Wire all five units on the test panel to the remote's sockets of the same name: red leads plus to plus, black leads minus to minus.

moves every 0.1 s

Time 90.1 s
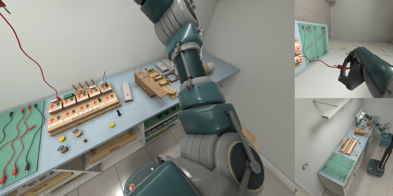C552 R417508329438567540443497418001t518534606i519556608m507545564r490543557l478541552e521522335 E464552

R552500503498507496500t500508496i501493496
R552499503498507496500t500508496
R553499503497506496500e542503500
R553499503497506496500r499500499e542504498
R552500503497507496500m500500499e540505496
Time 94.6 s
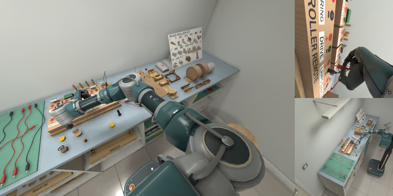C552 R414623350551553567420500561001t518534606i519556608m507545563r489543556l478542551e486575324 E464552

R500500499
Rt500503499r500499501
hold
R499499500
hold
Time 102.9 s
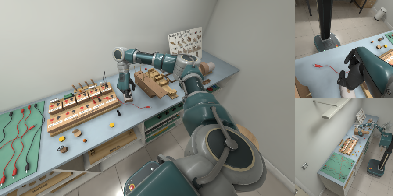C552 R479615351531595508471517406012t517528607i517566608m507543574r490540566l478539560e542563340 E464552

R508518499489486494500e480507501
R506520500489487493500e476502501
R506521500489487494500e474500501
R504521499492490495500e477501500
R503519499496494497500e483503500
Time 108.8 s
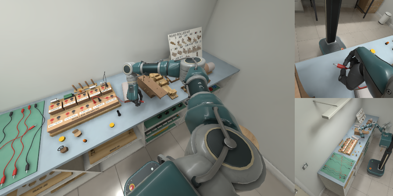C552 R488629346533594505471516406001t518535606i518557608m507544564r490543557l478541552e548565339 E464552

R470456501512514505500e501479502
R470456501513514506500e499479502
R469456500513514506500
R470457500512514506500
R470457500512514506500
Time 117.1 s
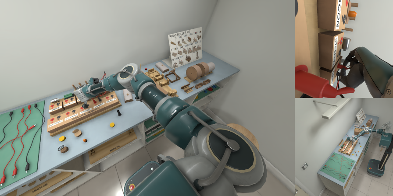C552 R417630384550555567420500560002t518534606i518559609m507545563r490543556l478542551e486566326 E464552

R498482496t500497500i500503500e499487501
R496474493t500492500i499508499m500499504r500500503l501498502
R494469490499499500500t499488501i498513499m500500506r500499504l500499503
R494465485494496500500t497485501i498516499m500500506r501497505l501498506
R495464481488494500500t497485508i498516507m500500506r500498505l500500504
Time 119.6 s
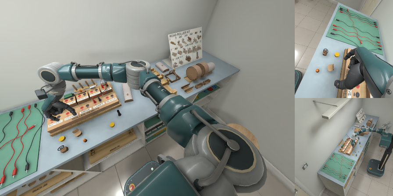C552 R399610306524595479407516468047t515504624i515589624m507543574r490540566l478539560e492564330 E464552

R494514475483491501500
R495520478483491501500
R496527484483490501500
R497532488485491501500
R499530492489494500500
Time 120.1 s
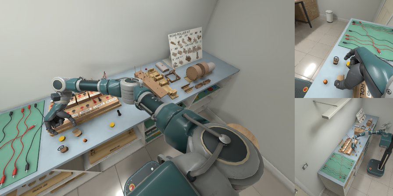C552 R397623297528585456414502450047t515504624i515589624m507543574r490540566l478539560e485578322 E464552

R500523495494497500500e489511487
R500513498e494504493
Re496500498
R500500499500500500500
hold
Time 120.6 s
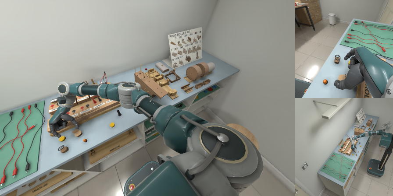C552 R397628296528584453415500448047t515504624i515589624m507543574r490540566l478539560e482582319 E464552

hold
B500501500
B501507500
B502518500
B503532500
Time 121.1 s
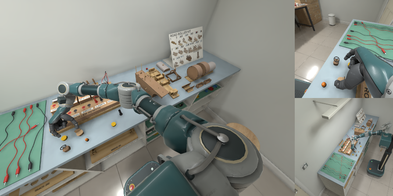C552 R396628296528584453414500448047t515504624i515589624m507543574r490540566l478539560e482581319 E464552

B504543501
B504552501
B505556501
B505557501
B505554501
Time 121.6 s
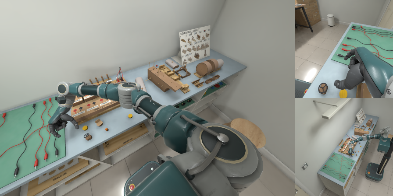C552 R397628296528584453415500448047t515504624i515589624m507543574r490540566l478539560e485581320 E464552

B504549501
B504541500
B503530500
B501517500
hold
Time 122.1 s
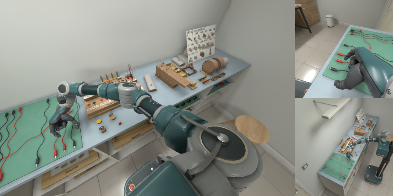C552 R398628296529584453415500448047t515504624i515590624m507543574r490540566l478539560e484582319 E464552

hold
hold
hold
hold
hold
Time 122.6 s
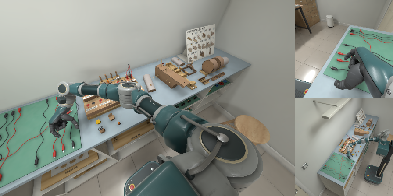C552 R397628296528584453415500448047t515504624i515589624m507543574r490540566l478539560e482582319 E464552

hold
hold
R495503492499501502500
R488507485498502503500e493504492
R482511478497503504500e489502489
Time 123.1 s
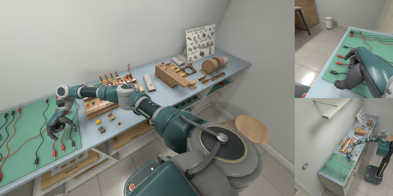C552 R393630292525583451414496450047t515504624i515589624m507543574r490540566l478539560e481582317 E464552

R478513475497504506500e488501488
R477514473496505506500e487506485
R478513474496505506500
R482513478497504505500
R487513484498503504500
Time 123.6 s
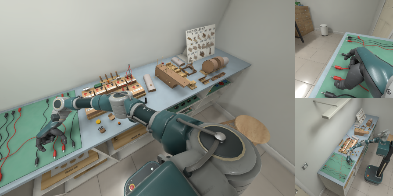C552 R382637280513582444411485457047t515504624i515590624m507543574r490540566l478539560e475586310 E464552

R493514491
R496513496
R494508495500500501500
R491502493
R492497493
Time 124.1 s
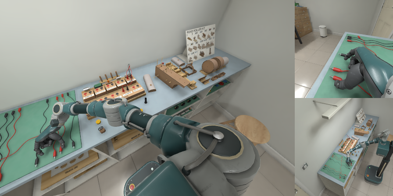C552 R377642276511581443411483458047t515504624i515590624m507543574r490540566l478539560e470588302 E464552

R495493496
R504489503502499499500
R514487511502498497500
R523491519503497495500
R528496522504496494500
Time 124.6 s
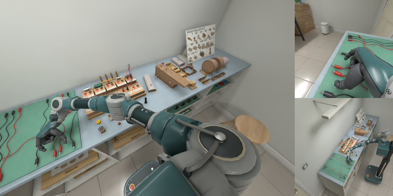C552 R383637282517583447412489454047t515504624i515590624m507543574r490540566l478539560e473586307 E464552

R529498523504496494500e515492521
R528498523503496494500e514491518
R524498520503497495500e511493514
R518499514503497496500
R510499507
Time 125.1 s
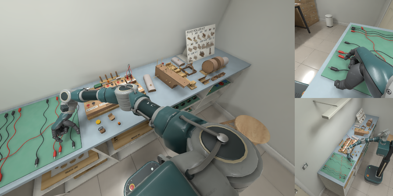C552 R396637293528584453414500449047t515504624i515590624m507543574r490540566l478539560e480583316 E464552

hold
hold
hold
hold
hold
R502500498
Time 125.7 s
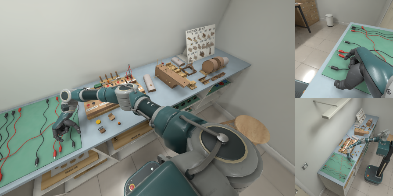C552 R396637293528584453414500448047t515504624i515590624m507543574r490540566l478539560e481582317 E464552

hold
R501500499
hold
hold
R501501497t500501499i500497496
R502503495t500505493i500492487
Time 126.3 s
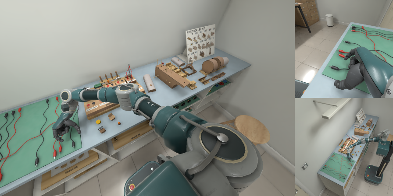C552 R396637293528584453414500448047t515504624i515589624m507543574r490540566l478539560e481583317 E464552

R502505494t500511484i501489484
R502504493t500510485i501490489
R502504493t501510490i502490496
R502504494t501510496i501491499
R502504494t502510499i501495500
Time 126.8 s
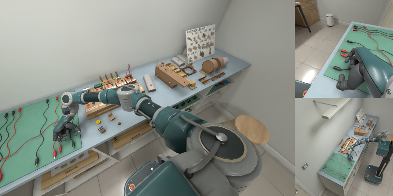C552 R397639290528584453414500448021t516520607i517570608m507543574r490540566l478539560e482585317 E464552

R501504493t500505500i500499500
R501504493t500502499i501495498m500500499r500501499l501501499
R502504494t499495500i500497500m500500501r500501500l501500500
R502504494t501500500r500500501
R502505494t501504499i501496499m499500500r500500501
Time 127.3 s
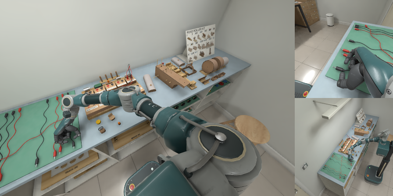C552 R398642287528584453414500448016t517523606i517566608m507543574r490540566l479539560e483586317 E464552

R501505494t501514496i502489495m500500497r500500497l500500498
R501506495t500502500i500501500m500501500r499500500l499500500
R501508495i499505502m500500501r500500501
R501511496l500500501
R501513497
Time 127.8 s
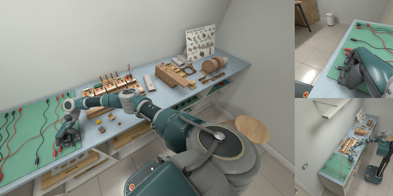C552 R398646285528584453414500448011t517529606i518565607m506543574r490540566l478539560e483589316 E464552

R501512498
R501507499
R501504499
hold
Rt499500501
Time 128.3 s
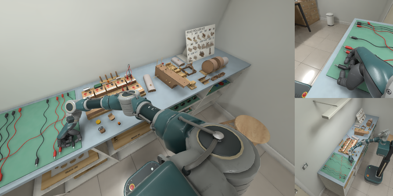C552 R398649285527584453414499448011t518528606i518566607m506543574r490540566l479539560e482590315 E464552

Rt500502501i500498501
Rt499504501i500496501
Rt499505500i500495500
Rt499504500i500495500
Ri500495500
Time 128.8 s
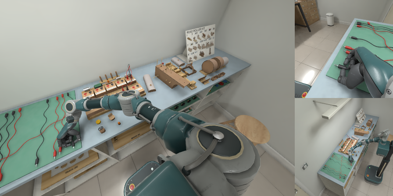C552 R398649285527584453414499448004t518532606i518561607m506543574r490540566l479539560e482590315 E464552

Ri500495500
Rt499502500i500495500
Rt499503500i500496500
Rt499500500i500499500
Rt500504498i501496498m500500499r500500498l500500499
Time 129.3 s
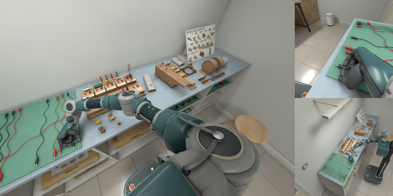C552 R398649285527584453414499448001t518534606i518557608m506543574r490540566l479539560e482590315 E464552

R501504499500500499500t500507497i501493497m500500497r500500497l501500497
Rt500508497i501493497m500500497
Ri501493497m500500497r500500497l501501497
Rm500500497r500500497
Rm500500497r500500497l500500498
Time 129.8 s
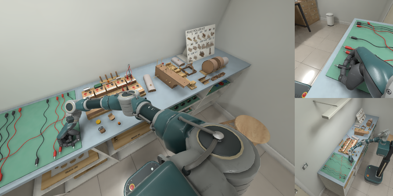C552 R398649285527584453414499448000t518535606i519556607m506543569r490540562l479540556e482590315 E464552

Rm500500497r500500497l500500498
hold
R502503499m500500497r500501497l500501498
R502500499
R502495499e501495504
R502486498501500500500t500508497m500501498r499501498l500501498e503491509
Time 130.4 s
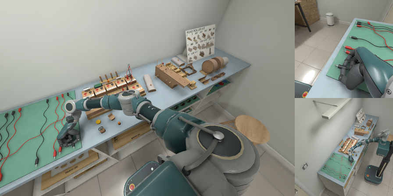C552 R398648285528584453414500448000t518535606i519556608m506543565r490541558l479540552e483589315 E464552

R502476497501500502500t500507497e506488512
R503461495504498506500t500504498i501495498r500501499l500501499
R504448494507496509500i501496498m500501500r500501500
R505442494509495510500m500500501r500501501l500500501
R505442494509495510500i501495497m500500501e512466519
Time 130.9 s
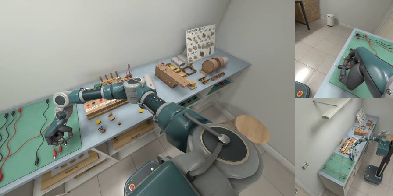C552 R399626283520591463417495444001t517535606i519556608m506545563r490542557l478542551e489578325 E464552

R505442493509495511500t501506498i501494497r500501500e509465516
R506443493509495511500t501505498i501495498m500501499l501500499e509467513
R506443493508495510500t501504498i501496498l501500500e509468510
R506443494508495510500m500500501e506469507
R505444495509495511500i500496498r500499500e505469505
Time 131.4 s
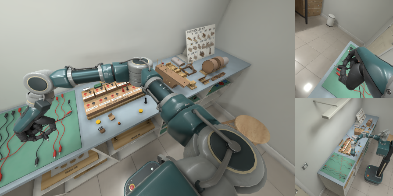C552 R402595281503598480424489436001t518535606i519556608m506545563r490543557l478542552e494560332 E464552

R504445497509495511500r500499501
R500447502509496510500
R496452507509496510500l500499501e501473499
R491459516509495511500e499479498
R486467525509495511500e499487498
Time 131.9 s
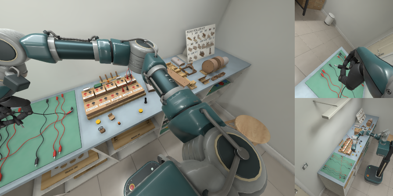C552 R400568285484599496433486427001t518535606i518556608m506545565r490542558l478541552e496545333 E464552

R480475535509495511500e495494497
R477481540509495510500e493499496
R475485543509495510500e489499494
R474487544509496511500e487499493
R474487545509496511500t500504498e486499492
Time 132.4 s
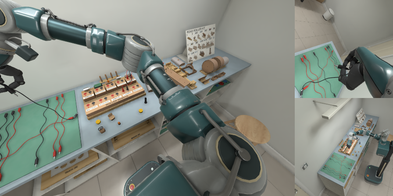C552 R387557308464593509442486419001t518535606i518556608m506545565r490542558l478541553e492542330 E464552

R475485543509496511500t500505498i501495497l500501500e484496490
R481482532509495511500t500506498i501494497m500500499r500501499l500501499
R489476519510495511500t500507497i501493496
R495466509510496511500t500506498i501494497r500501498
R499459502510496511500t500503498i501496498r500500499
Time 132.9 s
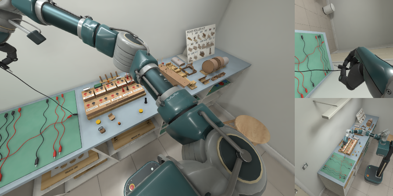C552 R378546324446582520452489413001t517535606i519556608m506545564r490543557l478542552e487539326 E464552

R500454499510495511500r500499500
R500452500509495511500m500500501r500499501l501500501
R499452500509496511500e499479493
R499452500509496511500e499478491
R499452500510495511500e496479488
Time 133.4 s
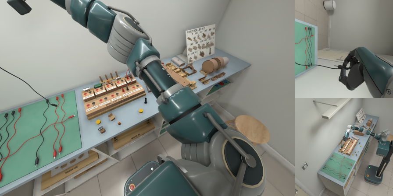C552 R377519325428564527461496408001t517534606i519556608m506545564r490542557l479542552e487528323 E464552

R499455500509495511500e494481488
R499472499505497507500
R500490499
hold
R500500498
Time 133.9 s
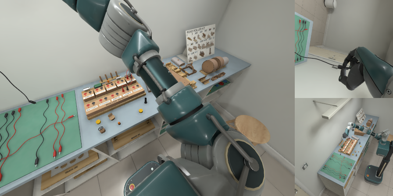C552 R377506326421555528466500406001t517534606i519556608m506545565r490542557l479542552e486523320 E464552

hold
hold
hold
R500500497
hold
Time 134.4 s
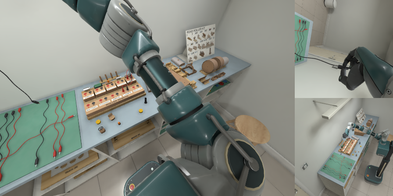C552 R377507326421555528466500406001t517534606i519556608m506545565r490542557l479542552e486523320 E464552

hold
R500500498
hold
hold
hold
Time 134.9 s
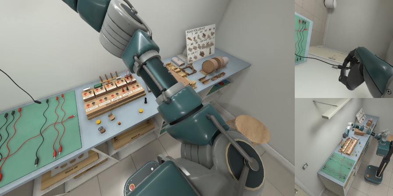C552 R377507326421555528466500406001t517534606i519556608m506545565r490542557l479542552e486523320 E464552

B500499500
R500500498 B499495500
B499485500
B498474500
B497463501
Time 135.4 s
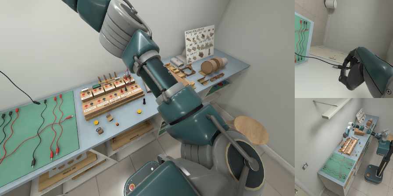C552 R377507326421555528466500406001t517534606i519556608m506545565r490542557l479542552e487523321 E464552

B495455501
B495450500
Rt501504499m500500501r500500501 B495449500
B496450501
B496453501
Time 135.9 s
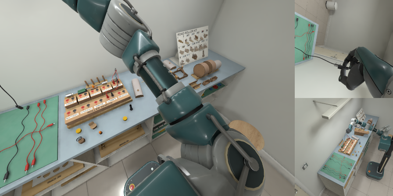C552 R377507326421554528466499406001t517534607i519556608m506545565r490542558l479542552e485523320 E464552

B496458500
B496466500
B498476500
B499488500
hold
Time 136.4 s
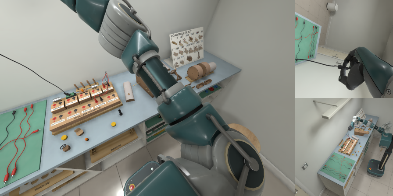C552 R376507325421554528466499406001t518534607i519556608m506545565r490542558l479542552e484523319 E464552

hold
hold
hold
hold
hold
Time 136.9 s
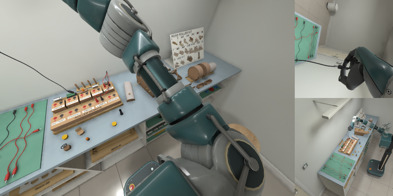C552 R377507326421555528466500406001t518534607i519556608m506545565r490542558l479542553e486523320 E464552

hold
hold
hold
hold
hold
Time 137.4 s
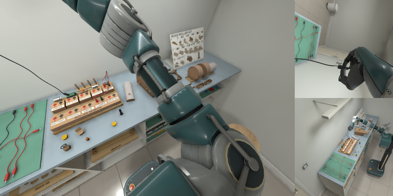C552 R377507326421555528466500406001t518534607i519556608m506545565r490542558l479542553e486523320 E464552

hold
hold
hold
hold
hold
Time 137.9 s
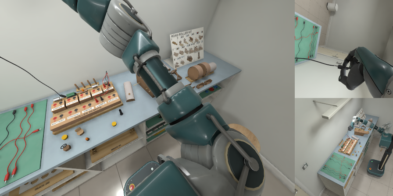C552 R377507326421555528466500406001t518534607i519556608m506545565r490542558l479542553e486523320 E464552

hold
hold
hold
hold
hold
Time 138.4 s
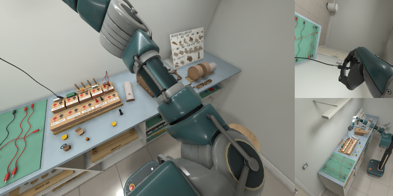C552 R377507326421555528466500406001t518534607i519556608m506545565r490542558l479542553e486523320 E464552

hold
hold
hold
hold
hold
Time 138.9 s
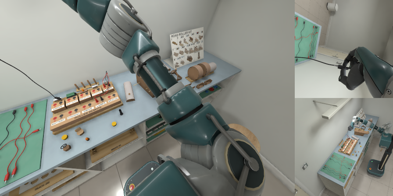C552 R377507326421555528466500406001t518534607i519556608m506545565r490542558l479542553e486523320 E464552

hold
hold
hold
hold
hold
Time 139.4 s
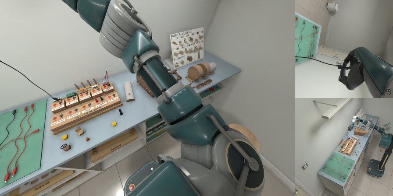C552 R377507326421555528466500406001t518534607i519556608m506545565r490542558l479542553e486523320 E464552

hold
hold
hold
hold
hold
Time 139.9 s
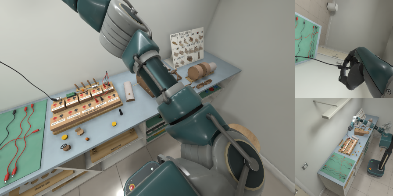C552 R377507326421555528466500406001t518534607i519556608m506545565r490542558l479542553e486523320 E464552

hold
hold
hold
R508492498499504499500t501504498i500497499
R516483499498508498500
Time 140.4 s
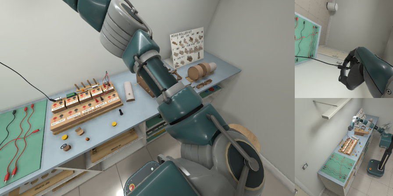C552 R378506326422555530464499407001t518534607i519556608m506545565r490542558l479542553e487522321 E464552

R521479499497510498500
R520481499497510497500
R521488500497510497500
R525494499497510497500
R534491501497510498500
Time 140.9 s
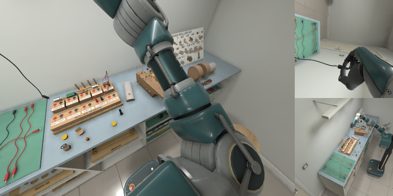C552 R390498327431561540447496415001t518534606i518556609m506545565r490542558l479542553e497517325 E464552

R542484502497510498500i501496497e534489510
R546480503497510497500t501505498i501495497m500500499r499500499e535485506
R546481502497510497500t501506497i501494497m500500498r499501498l500500499
R547488502497510497500t501507497i501494497
R550495503497510497500t501508496i501493496l500500499
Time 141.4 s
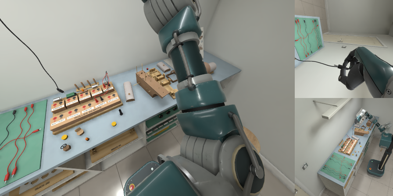C552 R414490330442566549432494427001t518535606i519556608m506545564r490543557l478542552e516512329 E464552

R552499505497509497500
R553499504497509497500t501508496r500500499e542500504
R552499503497510497500m500501499
R552500503498510497500
R548507503497510496500
